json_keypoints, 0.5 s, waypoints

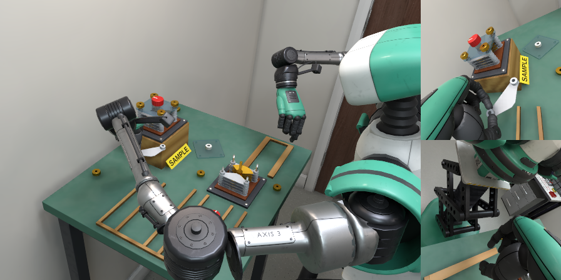R 330 -202 102, 1 1 -100, -68 73 0, 14, tips 15 26 125, 15 67 125, 6 44 75, -10 40 66, -21 39 60. L 626 138 114, 1 -6 -100, -51 86 -6, 3, tips 18 -33 107, 18 -57 108, 7 -45 63, -10 -43 56, -22 -42 51. Base. Camera 127 748 709, 36 -74 -57, -87 -48 8
{"right": {"points": [328.7, -202.5, 222.2, 341.7, -214.3, 102.3, 318.6, -189.5, 102.1], "thumb": [15.0, 26.2, 124.6], "index": [15.0, 66.6, 125.1], "middle": [6.0, 43.6, 74.6], "ring": [-9.8, 39.8, 65.9], "little": [-21.1, 38.7, 60.0]}, "left": {"points": [625.5, 145.8, 233.4, 620.7, 147.8, 113.0, 632.3, 128.3, 114.4], "thumb": [18.0, -33.2, 106.8], "index": [18.5, -57.2, 108.2], "middle": [6.7, -44.7, 62.7], "ring": [-10.0, -42.6, 55.9], "little": [-22.0, -41.5, 50.8]}, "base": [0.0, 0.0, 0.000]}

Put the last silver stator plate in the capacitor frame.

{"right": {"points": [328.8, -202.5, 222.2, 341.7, -214.1, 102.3, 318.8, -189.6, 102.2], "thumb": [15.2, 26.5, 124.6], "index": [14.7, 67.0, 125.1], "middle": [5.8, 43.5, 75.0], "ring": [-9.9, 40.2, 65.1], "little": [-20.8, 38.7, 59.9]}, "left": {"points": [538.1, 48.7, 249.2, 529.5, 51.2, 129.1, 529.1, 31.3, 130.3], "thumb": [17.6, -37.8, 104.4], "index": [19.5, -51.5, 105.3], "middle": [6.7, -44.7, 62.6], "ring": [-10.5, -42.1, 56.4], "little": [-21.5, -41.6, 51.1]}, "base": [0.1, 0.1, 0.000]}
